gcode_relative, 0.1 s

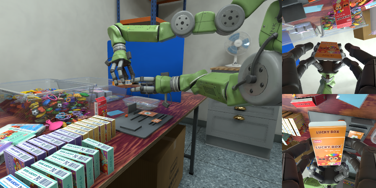R 562 16 163, -36 24 -90, 6 -96 -28, 58, tips 18 -38 146, 18 37 146, -18 37 147, -18 -38 147. L 487 16 153, 99 8 -15, -4 96 27, 67, tips 19 41 147, 18 -42 147, -18 -41 146, -18 42 146. Base. Camera 98 622 269, 52 -83 -20, -85 -53 1

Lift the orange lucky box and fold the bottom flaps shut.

T1 G91 G1 X0.0 Y0.0 Z0.0 A0.0 B0.0 C0.0 S43.6
T2 G91 G1 X3.2 Y0.7 Z-1.3 A1.6 B0.0 C0.0 S67.8
